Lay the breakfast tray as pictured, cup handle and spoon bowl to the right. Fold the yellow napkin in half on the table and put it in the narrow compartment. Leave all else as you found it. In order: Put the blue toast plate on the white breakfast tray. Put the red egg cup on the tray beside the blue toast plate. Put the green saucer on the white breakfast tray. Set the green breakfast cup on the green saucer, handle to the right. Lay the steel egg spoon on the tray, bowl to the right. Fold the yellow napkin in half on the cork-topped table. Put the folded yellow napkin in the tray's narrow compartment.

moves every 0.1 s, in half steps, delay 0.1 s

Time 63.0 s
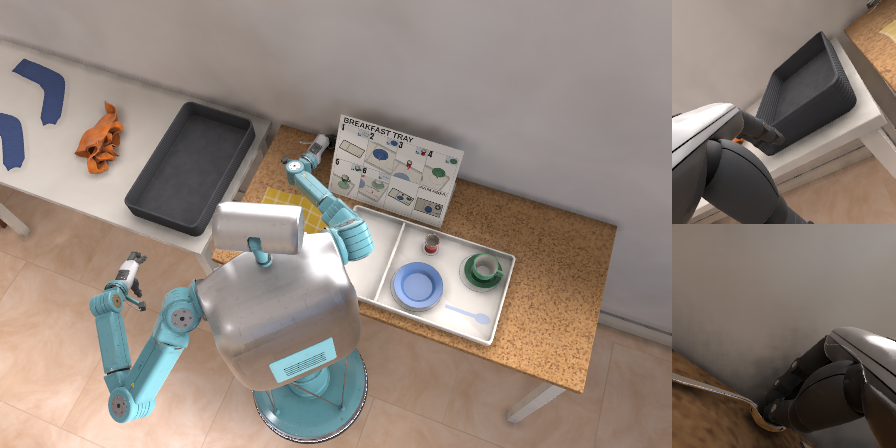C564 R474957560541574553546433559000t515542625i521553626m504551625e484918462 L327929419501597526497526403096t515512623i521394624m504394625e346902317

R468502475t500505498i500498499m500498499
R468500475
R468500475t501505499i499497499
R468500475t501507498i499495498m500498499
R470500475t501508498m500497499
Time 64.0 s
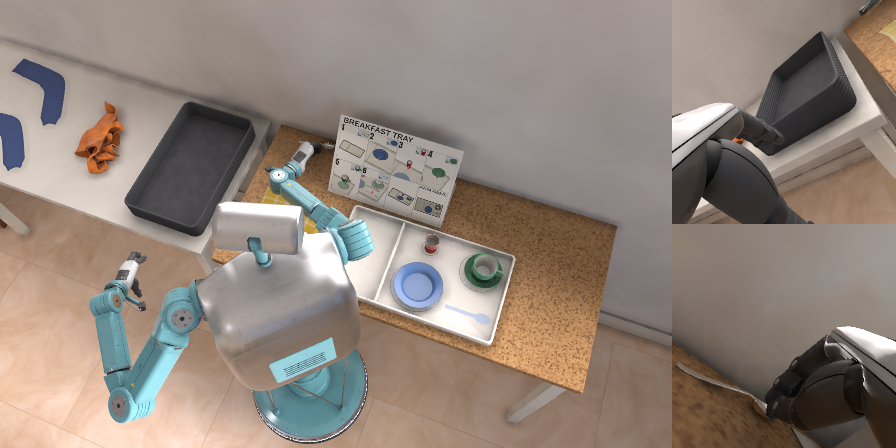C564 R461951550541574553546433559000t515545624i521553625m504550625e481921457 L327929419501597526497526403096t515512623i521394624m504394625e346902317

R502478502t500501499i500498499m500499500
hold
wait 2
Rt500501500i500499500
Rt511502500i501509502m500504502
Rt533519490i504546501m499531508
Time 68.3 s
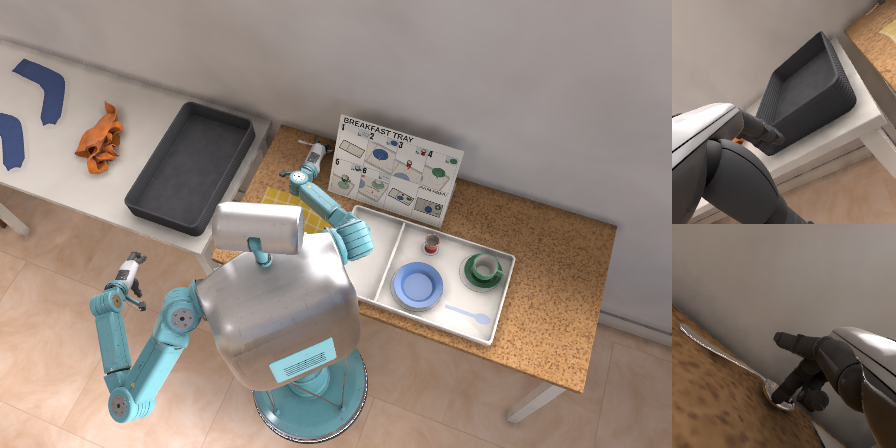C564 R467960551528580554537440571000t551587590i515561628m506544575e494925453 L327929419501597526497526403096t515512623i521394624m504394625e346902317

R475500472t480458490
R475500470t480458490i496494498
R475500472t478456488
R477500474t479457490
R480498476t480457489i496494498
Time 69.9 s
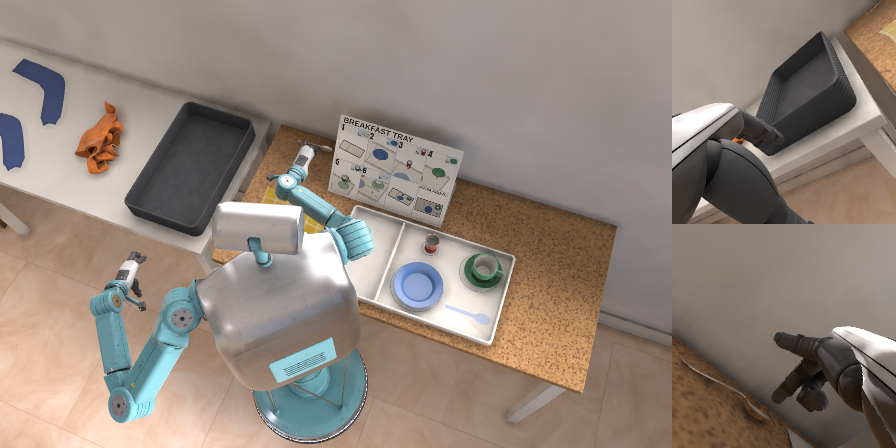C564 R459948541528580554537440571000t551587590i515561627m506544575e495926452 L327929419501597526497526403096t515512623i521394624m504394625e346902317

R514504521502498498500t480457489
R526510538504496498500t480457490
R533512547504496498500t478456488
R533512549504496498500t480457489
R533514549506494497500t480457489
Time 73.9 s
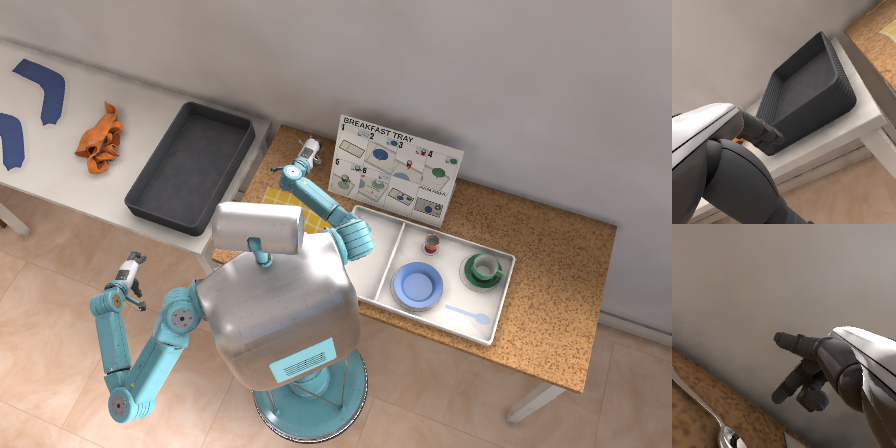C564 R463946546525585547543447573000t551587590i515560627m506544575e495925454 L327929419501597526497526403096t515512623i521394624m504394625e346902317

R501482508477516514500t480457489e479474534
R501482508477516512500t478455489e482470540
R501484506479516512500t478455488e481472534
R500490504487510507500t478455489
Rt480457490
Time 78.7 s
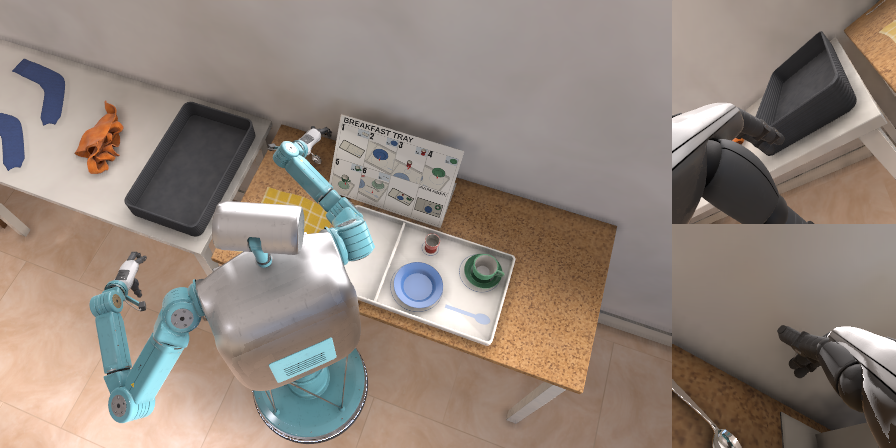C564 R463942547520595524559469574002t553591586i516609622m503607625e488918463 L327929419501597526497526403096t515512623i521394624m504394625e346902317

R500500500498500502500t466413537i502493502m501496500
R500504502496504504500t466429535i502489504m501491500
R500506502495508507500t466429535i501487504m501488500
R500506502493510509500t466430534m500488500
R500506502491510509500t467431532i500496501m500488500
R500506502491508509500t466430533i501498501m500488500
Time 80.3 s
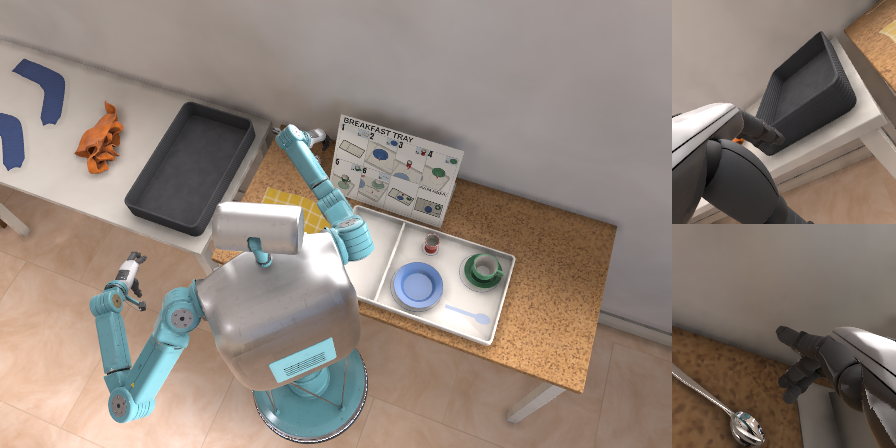C564 R463947547502600502578497562000t554590586i515581629m504568625e481911468 L327929419501597526497526403096t515512623i521394624m504394625e346902317

R500500500t467429536
Rt468428537i499496500
Rt466429537i500496500
Rt484441537i499508500m500504500
Rt504458530i500511499m501506501
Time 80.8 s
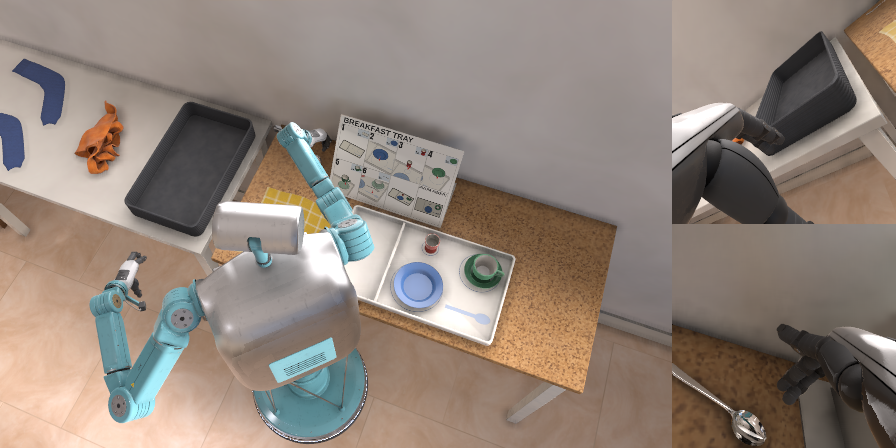C564 R463947547500600500579500561000t554591585i515578629m504567625e480911469 L327929419501597526497526403096t515512623i521394624m504394625e346902317

Rt513475517m501507502
Rt512493501i501506499m501507501
Rt509496497i502505499m500507501
Rt510487503m500507502
Rt509487503i502505499m500507501
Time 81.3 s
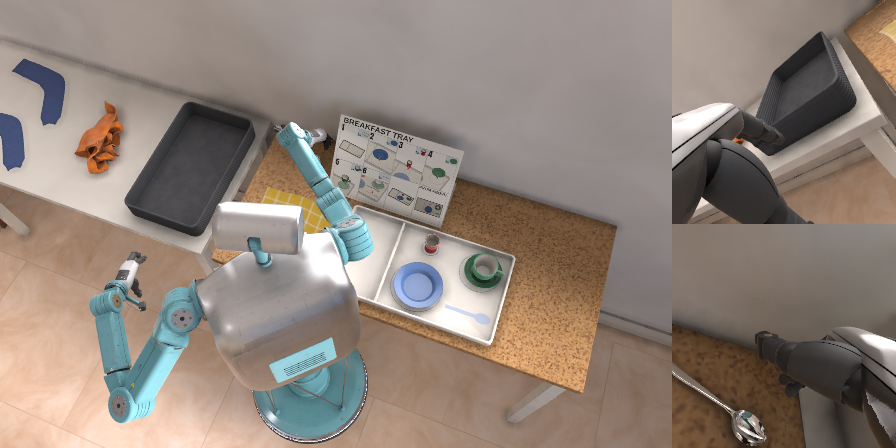C564 R463947547500600500579500561000t567575597i517585629m504578627e480911469 L327929419501597526497526403096t515512623i521394624m504394625e346902317

Rt509487502i502504500m500508501
Rt508487502i503504500m500508501
Rt508487501i502504499m500508500
Rt507487501i502503500m500507500
Rt506487500m500506499
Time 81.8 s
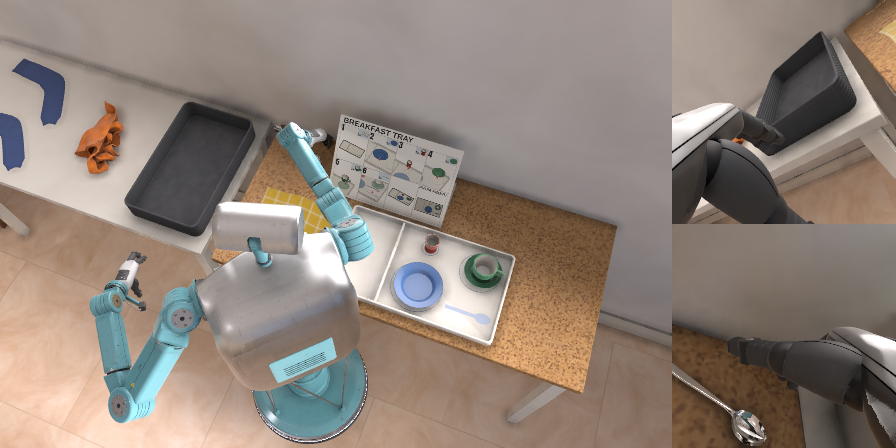C564 R463947547500600500579500561024t582551602i520588629m504591629e480911469 L327929419501597526497526403096t515512623i521394624m504394625e346902317

Rt506488500m500506499
Rt505489500i501504499m500505499
Rt504489500i500505499m500506499
Rt503490500i500506499m500506499
Rt500490502i500507499m500505499
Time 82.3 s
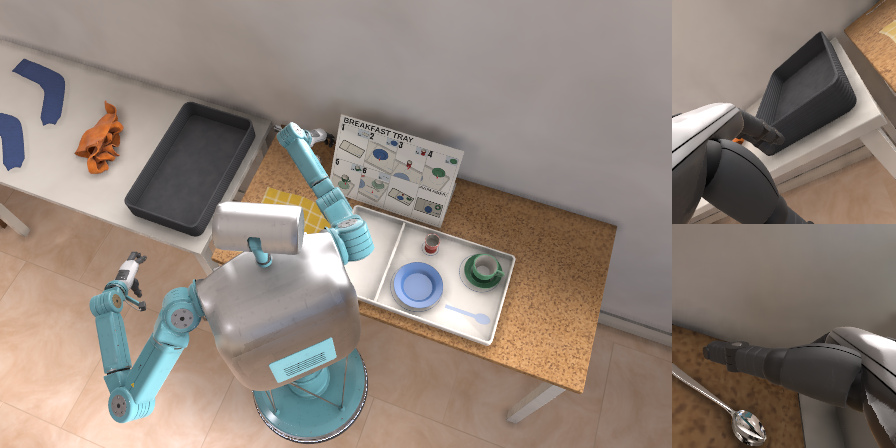C564 R463947547500600500579500561047t589535603i521595627m504599627e480911469 L327929419501597526497526403096t515512623i521394624m504394625e346902317

Rt498490502m500505498
Rt498489502i501504499m500505498
Rt498493502i501507498
Rt500496500
Rt500495500
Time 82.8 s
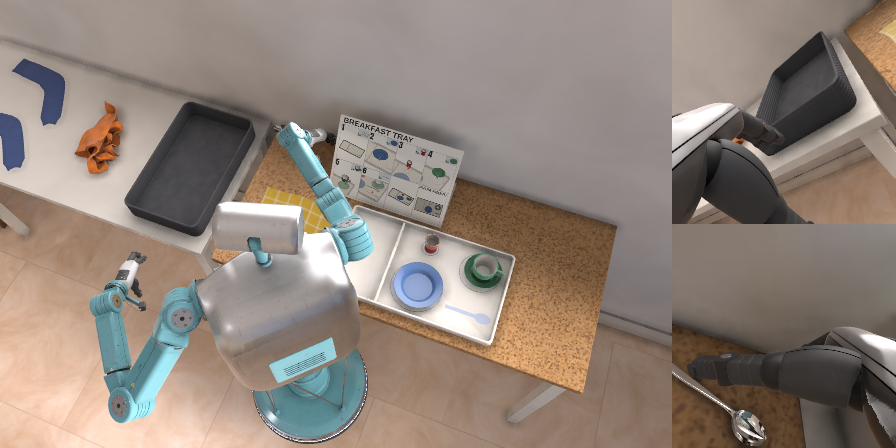C564 R463947547500600500579500561070t587521605i522605625m504606625e480911469 L327929419501597526497526403096t515512623i521394624m504394625e346902317

Rt500492500i500503499
Rt501490499i500503499
Rt500490499
Rt497490501i500503499
Rt497490501i500503499
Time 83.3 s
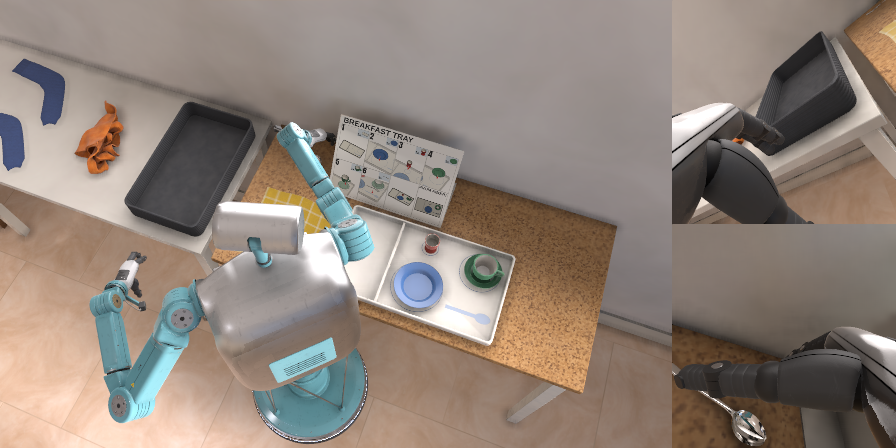C564 R463947547500600500579500561083t587510604i522608623m504607625e480911469 L327929419501597526497526403096t515512623i521394624m504394625e346902317

Rt497489500i500503499
Rt479486509i499496501
Rt446486518
Rt436490515
hold
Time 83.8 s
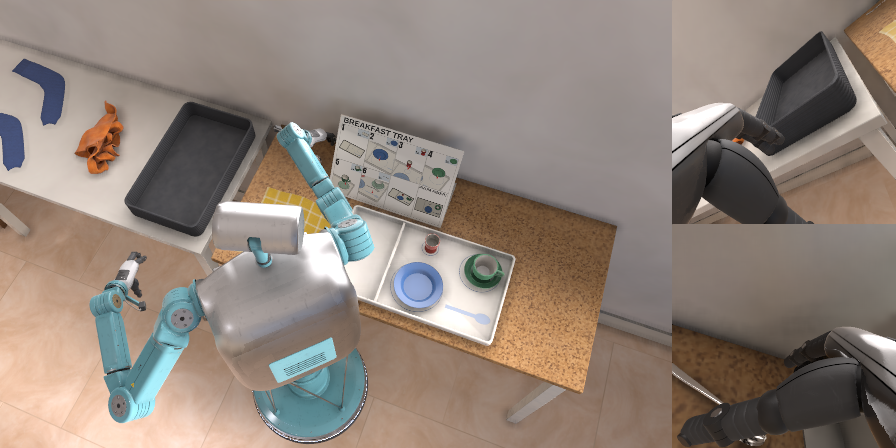C564 R463947547500600500579500561096t550489620i521606624m504607625e480911469 L327929419501597526497526403096t515512623i521394624m504394625e346902317

hold
Rt493500500
hold
Rt499500500
hold
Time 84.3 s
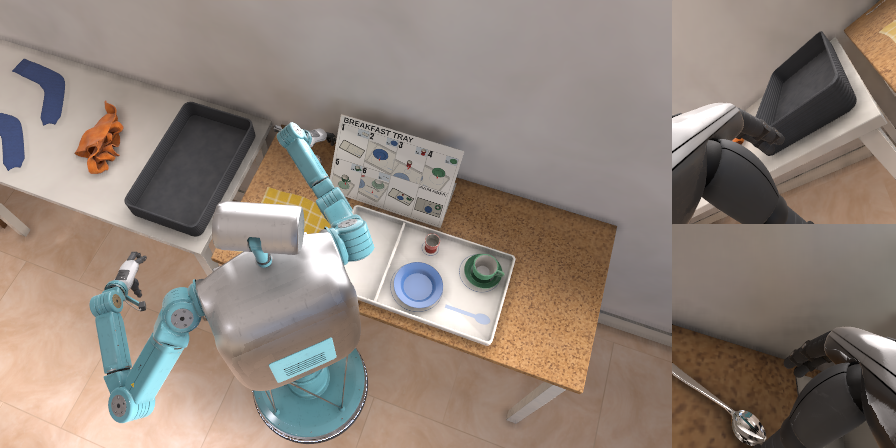C564 R463947547500600500579500561096t515488623i521605624m504607625e480911469 L327929419501597526497526403096t515512623i521394624m504394625e346902317

Rt500504501i500492501m500496500
Rt500510501i500486501m500490500
Rt500515501i500484501m500487500
Rt500514500i500486500m500487500
Rt500512500i500486500m500487500
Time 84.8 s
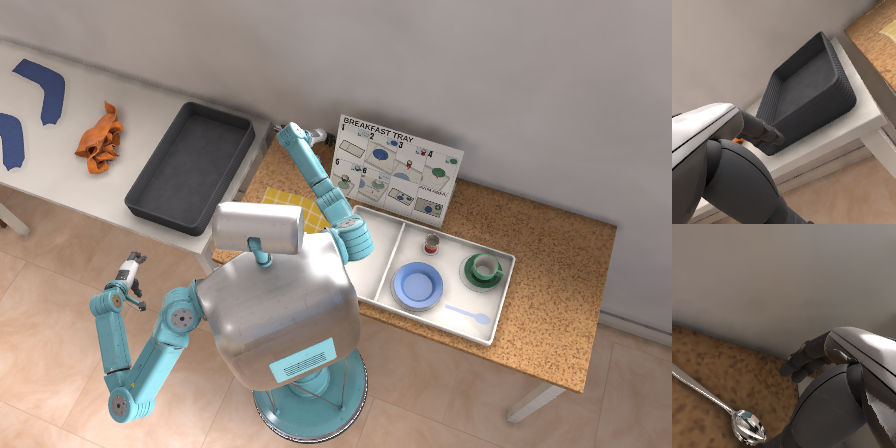C564 R463947547500600500579500561078t515500624i521590625m504595625e480911469 L327929419501597526497526403096t515512623i521394624m504394625e346902317

Rt500513500i500487500m500488500
Rt500514500i500487500m500488500
Rt500512500i500488500m500488500
Rt500510500i500496500m500488500
Rt500509500i500496500m500489500
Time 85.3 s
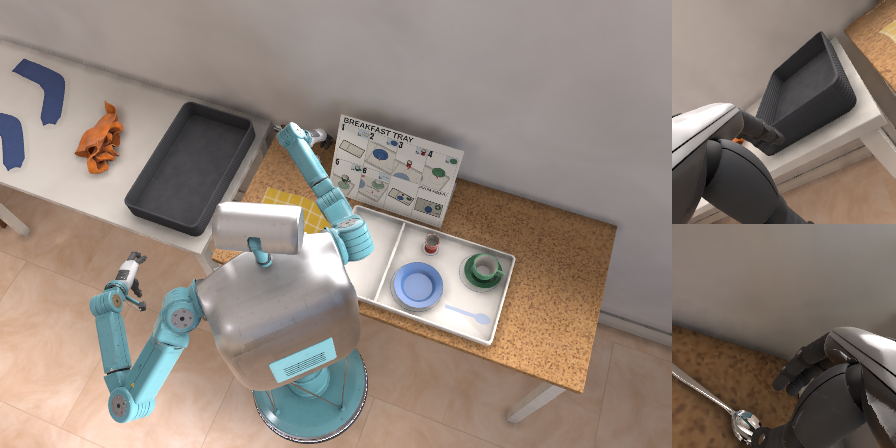C564 R463947547500600500579500561040t515519624i521570625m504576625e480911469 L327929419501597526497526403096t515512623i521394624m504394625e346902317

Rt500501500m500501500
Rt500505499i500493499m500500499
Rt500502500i500499500m500497500
Rt500503500i499500500m500497500
Rt500507499i500498500m500496500
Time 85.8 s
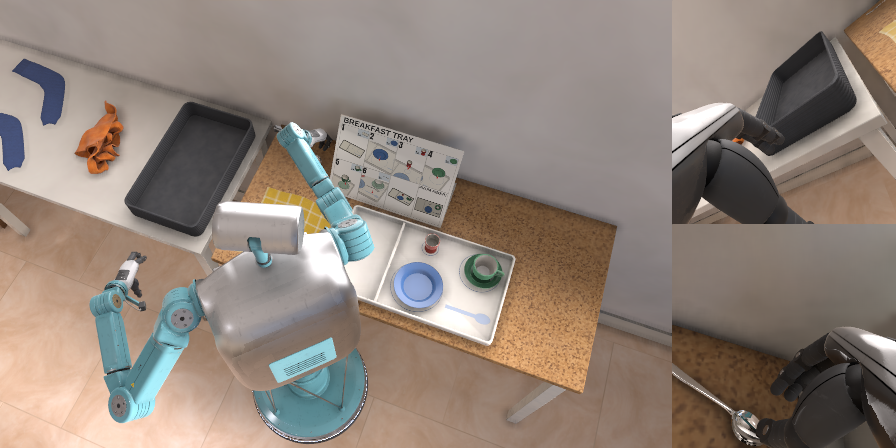C564 R463947547500600500579500561027t515526624i521566625m504570625e480911469 L327929419501597526497526403096t515512623i521394624m504394625e346902317

Rt500501500i500501500m500498500
Rt500503500i500498500m500499500
Rt500497501i500502501
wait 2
R500504500
R500520498500502500500
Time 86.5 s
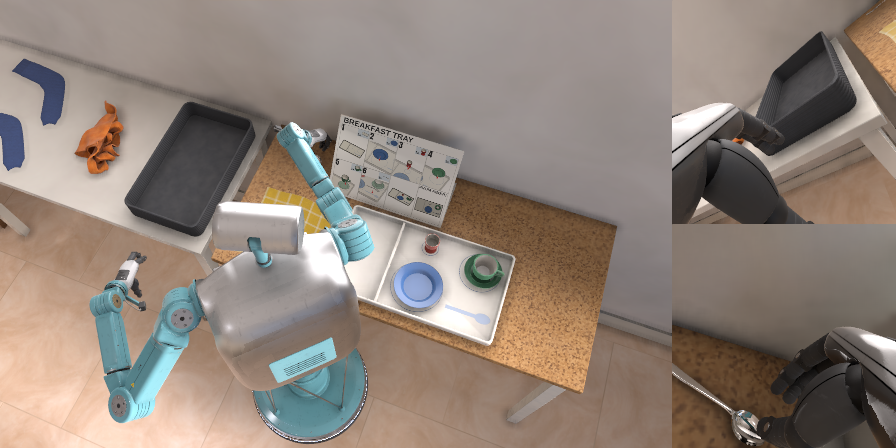C564 R463947547500600500579500561026t515527625i521567626m504568625e480911469 L327929419501597526497526403096t515512623i521394624m504394625e346902317

R498538498
R498540498500502500500
R500536498
R500530498
R500524500
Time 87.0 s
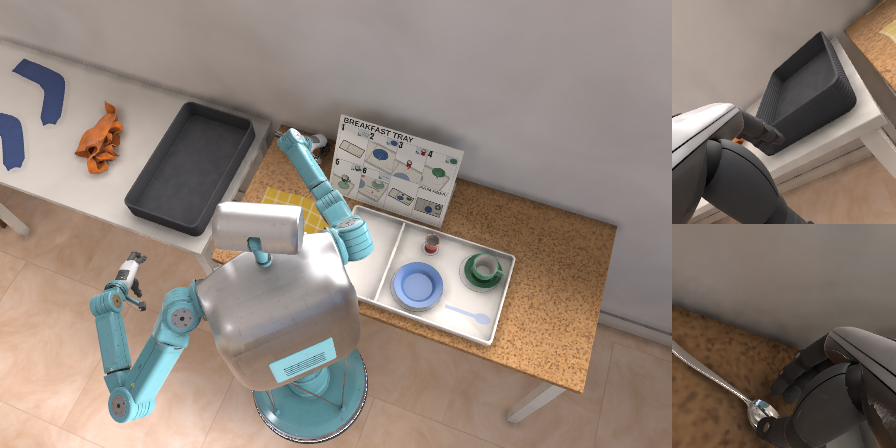C564 R463956547500600500580500560026t515527625i521567626m504568625e480912468 L327929419501597526497526403096t515512623i521394624m504394625e346902317

R500514500
hold
hold
hold
hold
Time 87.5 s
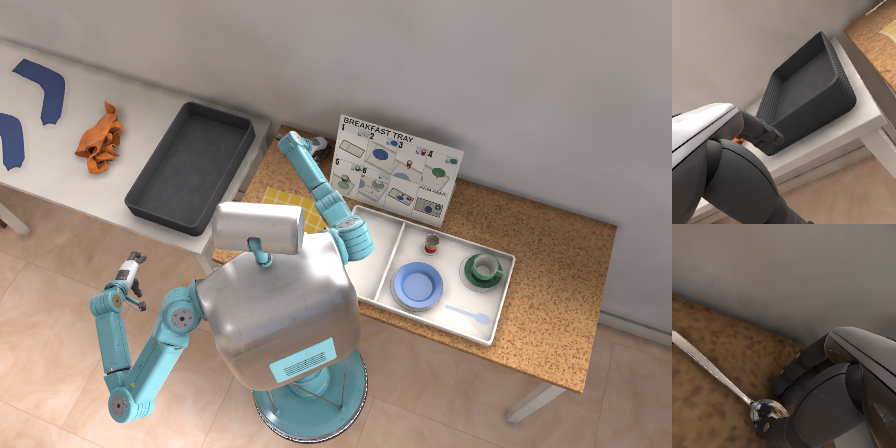C564 R463958546500600500580500560026t515527625i521567626m504568625e479912467 L327929419501597526497526403096t515512623i521394624m504394625e346902317

hold
Rt500506500i500494500m500496501
hold
Rt500506500i500493500m500495500
Rt500505500i500493500m500494500
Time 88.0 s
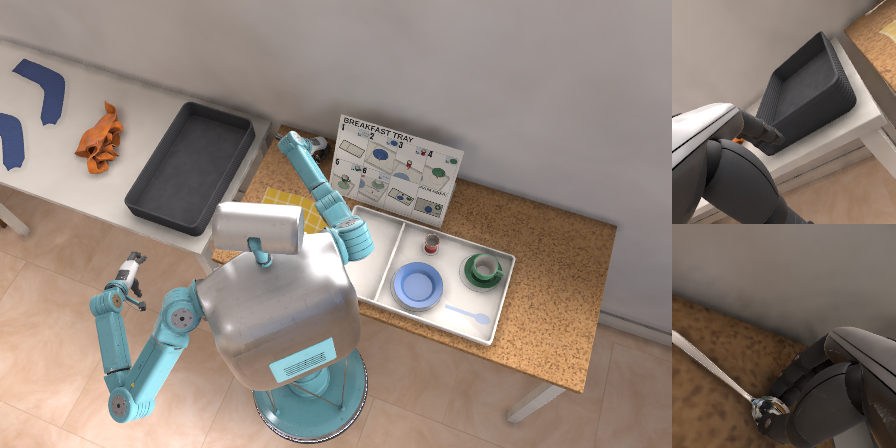C564 R463958546500600500580500560016t515532625i521561626m504564626e479912467 L327929419501597526497526403096t515512623i521394624m504394625e346902317

Rt500505500i500493500m500494500
Rt500505500i500493500m500495500
Rt500500499i500498499m500494499
Rm500494500
Rm500495500
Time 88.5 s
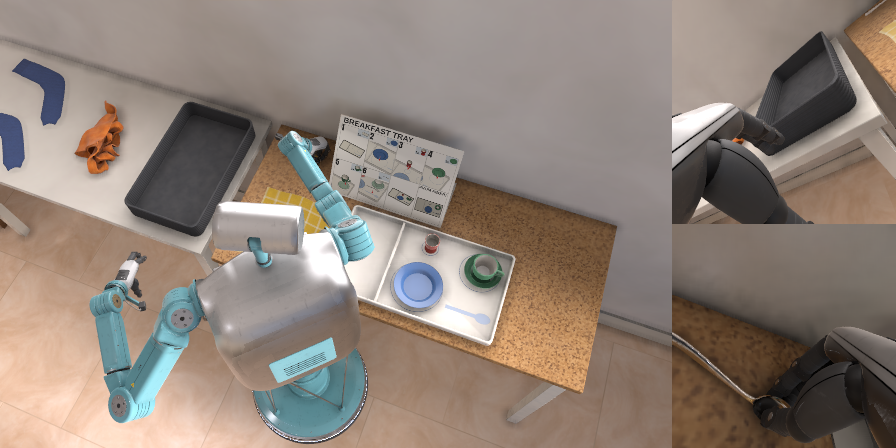C564 R463958546500600500580500560005t515535625i521554626m504556625e479912467 L327929419501597526497526403096t515512623i521394624m504394625e346902317

Rt500501500i500499500m500500499
Rt500506499i500496499m500500499
Rt500508498i500494498m500500499
Rt500506499i500496499
hold
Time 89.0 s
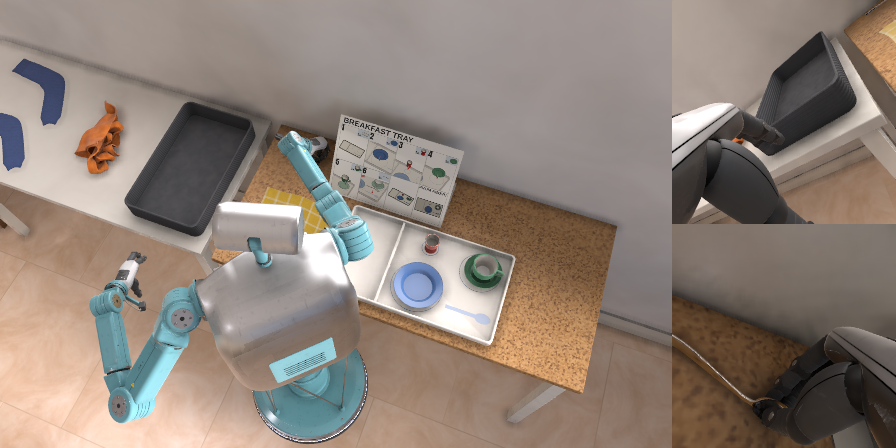C564 R463958546500600500580500560002t515537624i521553625m504554625e479912467 L327929419501597526497526403096t515512623i521394624m504394625e346902317

R500488500t501505499i499496499m500498500 L505498486
R500468500t501507498i499495498m500498499 L517498462
R499448494500498500500m500498499 L523500448
R494438482498492500500t501508498i500494498m500497499 L523502448
R489446465498482502500t501509497i500493498 L515502462
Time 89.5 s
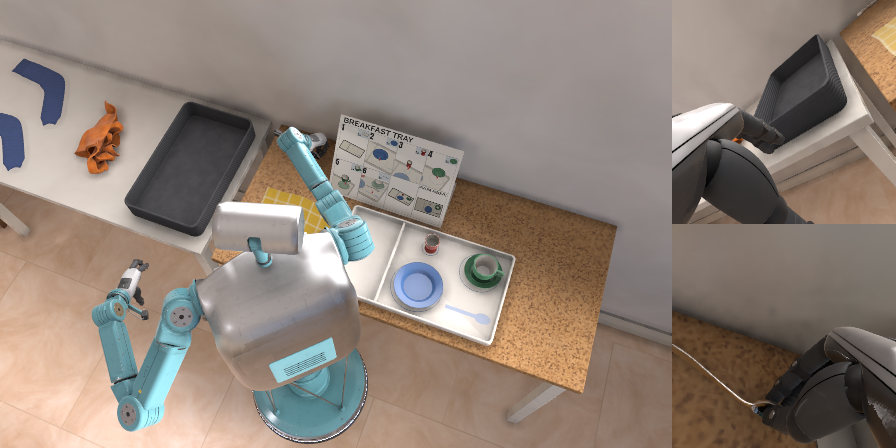C564 R463950545500600500579500561000t515538624i521552625m504553625e480912467 L331929411500597526498526403096t515512623i521394624m504394625e353901312

R485466447496472502500t501510497m500496499 L506500483
R484482433496464502500t501511496i499492496e539540464
R483486431496462502500
R489488431494462503500t502512496i499491497m501496498
R496490432494462503500
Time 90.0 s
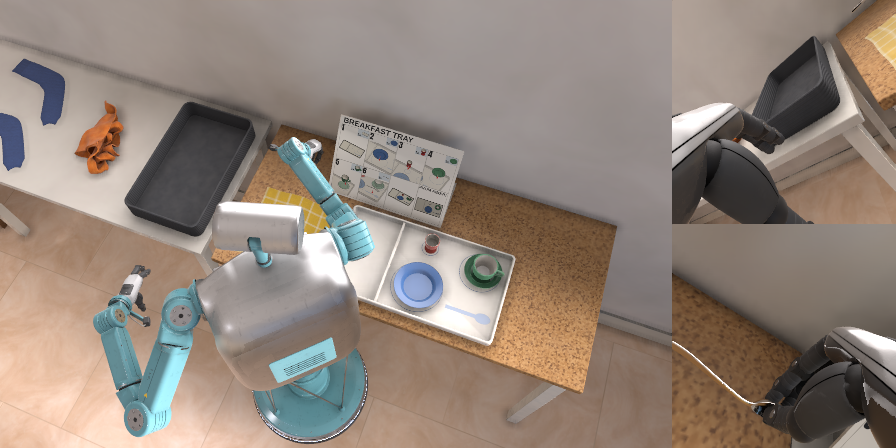C564 R459942530498600498558503581000t515538624i521552625m504553625e488920460 L332929408501597526497526403096t515512623i521394624m504394625e359900309

R506490433494462503500
R514490436494462503500
R526490439492462503500
R539490440492462501500
R553490443494462501500
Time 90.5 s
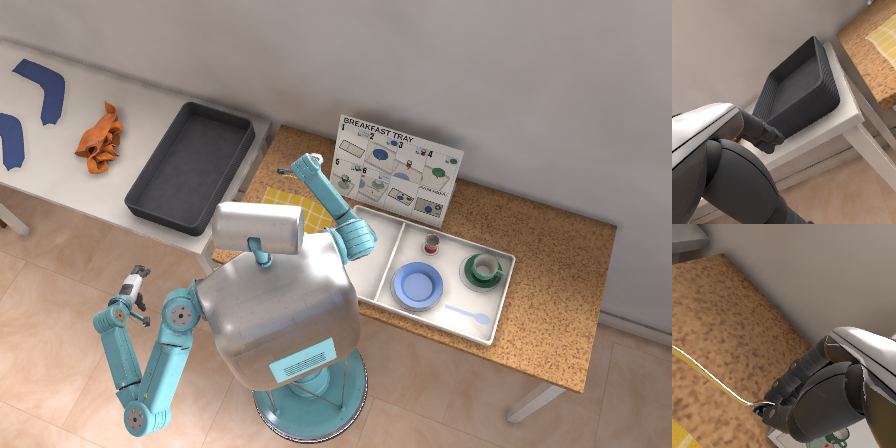C564 R463939512498600492526508596000t515538624i522551626m505552625e500927450 L332929408501597526497526403096t515512623i521394624m504394625e359900309

R567488447494462501500
R582488452492462501500
R594490457492462501500
R603490464492466499500e614466453
R608488470494468499500e618452453
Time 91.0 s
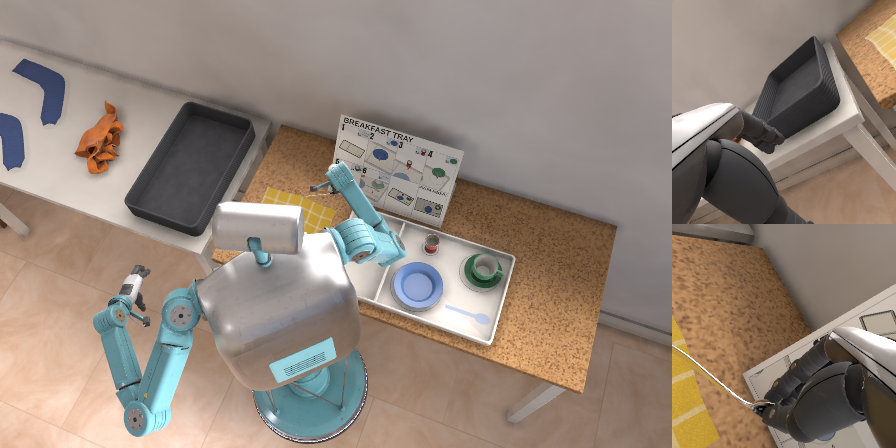C564 R484936499501599487491513599000t515538624i522551626m505552625e522927438 L332929408501597526497526403096t515512623i521394624m504394625e359900309

R608488474494470499500
R606488478494472499500
R607490482494472499500
R605492484494470499500
R593494487496474498500
